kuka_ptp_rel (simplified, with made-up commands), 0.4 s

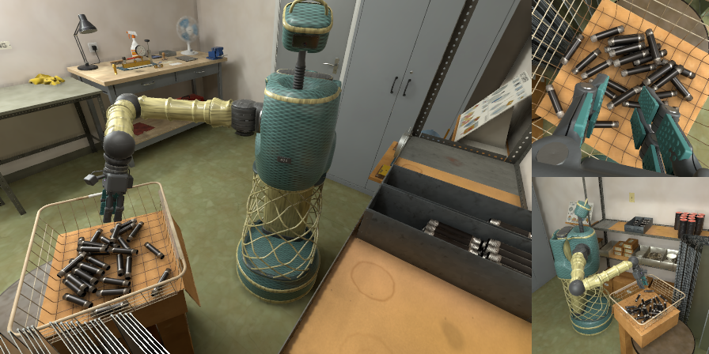R joints 93 80 95 120 75 85 78, 669 -475 970, 37 -13 -92, -58 -80 -12, 40. Torso joints 571. Base. Camera 1150 143 1587, -79 -18 -58, -26 96 6

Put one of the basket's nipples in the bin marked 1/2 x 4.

PTP_REL {A1 -1.75, A2 -2.32, A3 -2.01, A4 -4.39, A5 4.00, A6 2.21, A7 11.87}
